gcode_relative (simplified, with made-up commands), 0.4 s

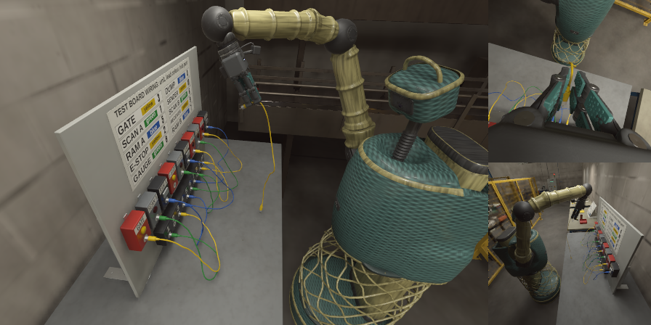R 579 -1 552, -46 1 -89, 2 100 0, 12. Base. Camera 539 746 831, 6 -81 -58, -100 -10 2

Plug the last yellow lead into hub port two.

G91 G1 X1.9 Y31.6 Z-83.5 A-0.1 B-5.8 C-0.1 S6.6
